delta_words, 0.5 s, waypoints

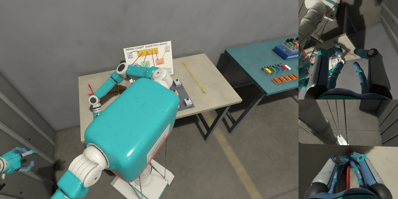R -324 1053 561, 22 72 -66, -83 49 26, 1, tips 0 -1 121, 6 0 123, 0 13 121, -12 0 120. L -532 742 251, 11 85 52, -80 38 -46, 40, tips 0 27 123, 27 0 123, 0 -27 123, -27 0 123. Base. Camera 1075, 1 79 62, 100 -1 0

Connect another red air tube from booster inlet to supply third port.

R right 5 up 110 away 45 tipaway 11 ccw 21 tipleft 6 close 1t500521483i468500471m500472479r526500480 L left 6 down 2 away 103 tipaway 0 open 1t500500500i500500500m500500500r500500500 B500500500
